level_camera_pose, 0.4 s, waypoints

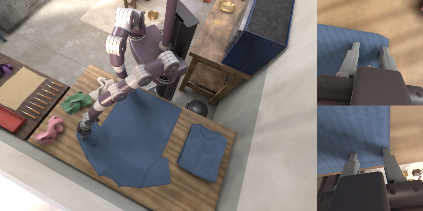R -159 1067 564, 9 98 19, -90 0 44, 47. L -475 1064 179, -48 82 -30, -53 0 85, 41. Base. Camera 1884, 6 93 36, 100 -7 0
R460767391509598519410500544047 L381766295452582470447500585041 B500500500

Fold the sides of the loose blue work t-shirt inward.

R461768391508598519410499544035 L382767294452583470447500585031
